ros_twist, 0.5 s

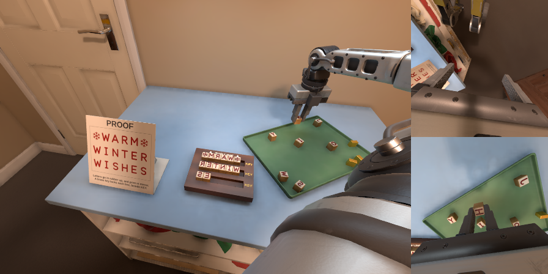R 323 -637 74, 0 -1 -100, -55 -84 0, 21. L 283 189 277, 0 0 -100, 0 100 0, 110. Base. Head -37 43. Camera 106 -50 473, 58 -44 -68, -61 -79 0

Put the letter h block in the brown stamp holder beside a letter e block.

right_twist: {linear: {x: 0.003, y: 0.244, z: 0.011}, angular: {x: 0.01, y: 0.01, z: 0.83}}
right_gripper: {position: 0.012}
left_twist: {linear: {x: 0.000, y: 0.000, z: 0.000}, angular: {x: 0.00, y: 0.00, z: 0.00}}
left_gripper: {position: 0.110}
cmd_vel: {linear: {x: 0.000, y: 0.000}, angular: {z: 0.000}}
head: {pan: 0.00, tilt: 0.00}
